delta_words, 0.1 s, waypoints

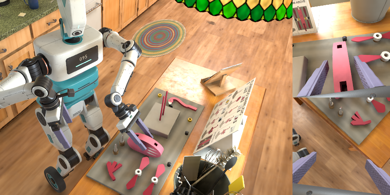R -245 949 825, 26 97 4, 13 0 -99, 128. L 95 1067 897, 64 71 -30, -42 0 -91, 66. Base. Camera 1148, 6 66 75, 100 -9 0

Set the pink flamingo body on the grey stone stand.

R left 1 ccw 1 L right 0 cw 1 close 40 B500500500
